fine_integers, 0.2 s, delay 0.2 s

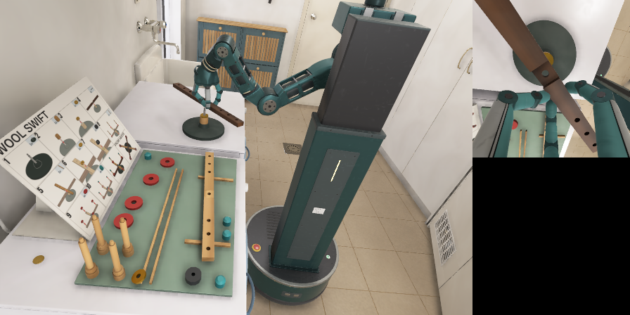R 0 508 140, 3 -8 -100, -30 -95 6, 22, tips 0 -11 144, 30 17 153, -11 6 145. Base. Camera -990 383 621, 81 -1 -58, 7 -99 12
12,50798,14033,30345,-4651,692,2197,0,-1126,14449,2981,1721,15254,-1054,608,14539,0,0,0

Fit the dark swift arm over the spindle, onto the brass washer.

932,50543,13540,30525,-4079,1259,706,0,-2,13746,-1330,-786,12264,1006,-568,12864,-23,0,-5
